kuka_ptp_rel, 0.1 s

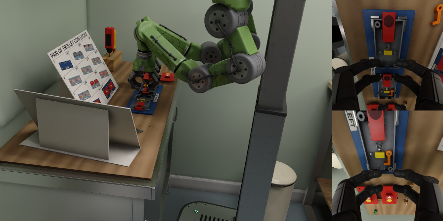R joints -16 -22 79 60 92 164 107, 457 -144 65, 2 -22 -98, 99 15 -1, 21, tips 18 -19 131, 18 19 131, -18 18 131, -18 -18 131. L joints -21 -34 84 68 120 154 -33, 408 47 72, 2 -11 -99, 99 16 1, 28, tips 18 22 131, 18 -22 131, -18 -22 130, -18 22 130. Torso joints 739. Base. Camera -38 1408 621, 22 -88 -41, -96 -27 6

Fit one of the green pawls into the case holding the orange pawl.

R: PTP_REL {A1 -0.02, A2 -0.22, A3 0.80, A4 -0.57, A5 -0.09, A6 0.09, A7 -0.07}
R: GRIP(21.6)
L: GRIP(28.5)
